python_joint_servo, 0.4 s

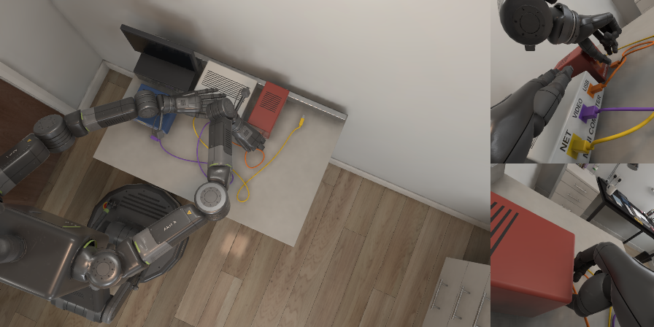R joints 85 40 -100 61 -121 101 -48, 548 -454 46, 2 -10 -99, -32 -94 9, 22, tips 15 28 124, 24 66 126, 6 66 125, -10 40 66, -21 39 60. L joints 67 -11 -70 47 69 -29 -21, 583 -249 68, 26 -34 -91, -38 83 -42, 29, tips 55 -104 75, 26 -143 97, 4 -153 102, -18 -145 97, -40 -123 85. Torso joints 314. Base. Camera 271 -523 1363, 14 5 -99, 35 -94 0
right.servo_j([1.478, 0.690, -1.746, 1.060, -2.118, 1.763, -0.837])
right.gripper.move(0.022)
right.move_thumb(0.015, 0.028, 0.124)
right.move_index(0.024, 0.066, 0.126)
right.move_middle(0.006, 0.066, 0.125)
right.move_ring(-0.010, 0.040, 0.066)
right.move_little(-0.021, 0.039, 0.060)
left.servo_j([1.162, -0.188, -1.222, 0.815, 1.211, -0.501, -0.372])
left.gripper.move(0.029)
left.move_thumb(0.055, -0.104, 0.075)
left.move_index(0.026, -0.143, 0.097)
left.move_middle(0.004, -0.153, 0.102)
left.move_ring(-0.018, -0.145, 0.097)
left.move_little(-0.040, -0.123, 0.085)
torso.move(0.314)
base.move(0.000, 0.000, 0.000)

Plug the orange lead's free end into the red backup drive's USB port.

right.servo_j([1.465, 0.720, -1.712, 1.056, -2.080, 1.733, -0.816])
right.gripper.move(0.028)
right.move_thumb(0.015, 0.025, 0.125)
right.move_index(0.024, 0.069, 0.126)
right.move_middle(0.006, 0.069, 0.125)
left.gripper.move(0.030)
left.move_thumb(0.055, -0.103, 0.075)
left.move_middle(0.004, -0.154, 0.102)
left.move_ring(-0.018, -0.145, 0.098)
